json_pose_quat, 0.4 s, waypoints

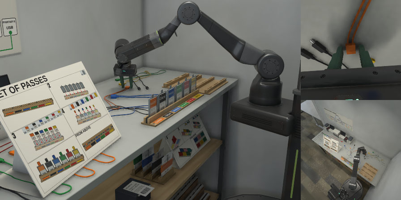R 667 339 917, 21 -28 -94, 81 59 0, 34. Base. Camera -723 1481 1413, 69 -65 -31, -69 -73 0
{"arm": {"position": [0.667, 0.339, 0.917], "rotation": [0.157, 0.445, 0.878, -0.078], "gripper": 0.034}, "base": [0.000, 0.000, 0.000]}

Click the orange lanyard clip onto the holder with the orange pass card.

{"arm": {"gripper": 0.000}}
